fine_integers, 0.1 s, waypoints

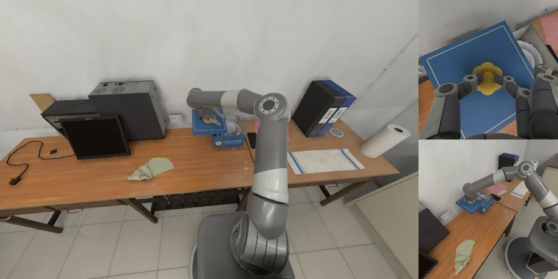R 794 86 975, 47 -27 -84, -50 -87 0, 19, tips 0 -22 175, 30 106 171, 0 20 178, -30 97 175. Base. Head -5 48. Camera 18 149 1602, 67 -6 -74, -9 -100 0
79360,8635,97467,27817,-7492,8265,1898,0,-2217,17469,3034,10632,17142,0,2011,17775,-3034,9732,17471,0,0,0,-885,8378

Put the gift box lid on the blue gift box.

79297,7426,97553,27789,-7494,8249,553,0,494,16213,3034,10811,17056,0,-2471,15197,-3034,9524,17611,31,-1,6,-802,8354
